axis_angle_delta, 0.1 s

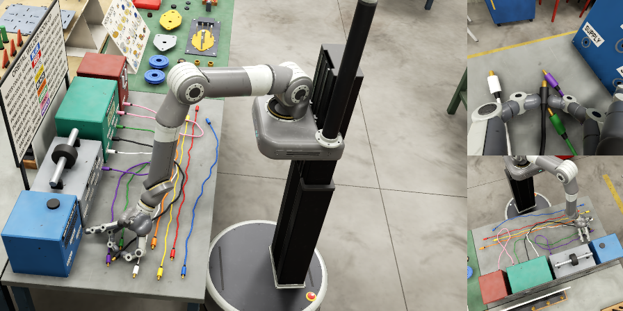R 629 320 10, 48 46 -75, 79 -60 14, 10, tips 0 -20 157, 30 126 155, 0 14 160, -30 124 158. Base. Camera 465 1417 1490, -13 -73 -67, -99 8 9

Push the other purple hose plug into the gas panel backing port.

position: -0.2 -0.4 2.0; rotation: -0.94 -0.35 -0.04 0.1; gripper: 0.0; thumb: 0.0 1.6 -1.0; index: 0.0 -0.1 0.0; middle: 0.0 -2.6 -1.8; ring: 0.0 0.0 0.0
base: 0.0 0.0 0.0
